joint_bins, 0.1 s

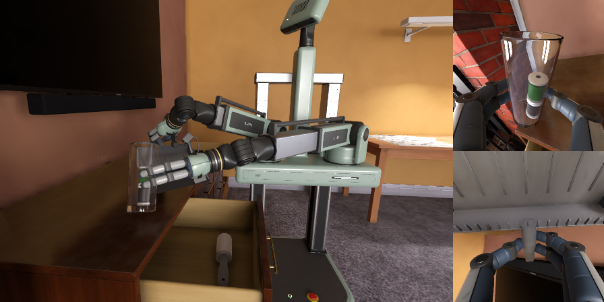R joints 44 104 13 -59 -100 -9, 200 -601 184, -62 -57 -54, 67 -74 0, 14, tips 0 -15 144, 12 16 146, -12 16 145. L joints -46 89 211 59 -19 8, 597 -499 160, 45 -88 -18, -86 -36 -36, 54, tips 0 35 145, 12 -37 146, -12 -36 146. Torso joints 457. Camera 1099 -296 336, -98 -5 -20, -5 100 2

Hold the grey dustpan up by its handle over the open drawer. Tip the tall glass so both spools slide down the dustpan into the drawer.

119 126 129 126 132 128 0 128 128 128 128 128 128 128 128 128 131 126 124 141 127 105 80 128 128 128 128 128 128 128 128 128 128
